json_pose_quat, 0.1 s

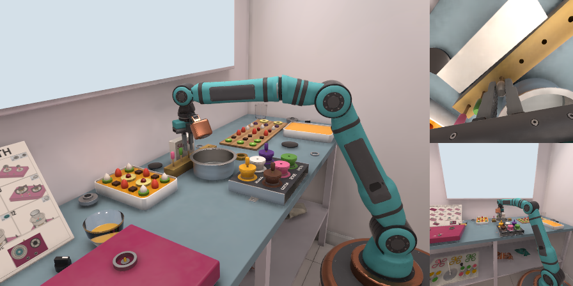R 754 455 85, 0 0 -100, -26 -97 0, 14. Base. Camera -202 1181 524, 69 -64 -33, -68 -73 -2
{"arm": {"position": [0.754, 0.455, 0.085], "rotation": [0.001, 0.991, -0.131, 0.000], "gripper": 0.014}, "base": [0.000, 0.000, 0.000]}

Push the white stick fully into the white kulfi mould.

{"arm": {"position": [0.753, 0.455, 0.109], "rotation": [0.000, 0.991, -0.131, 0.000], "gripper": 0.000}}
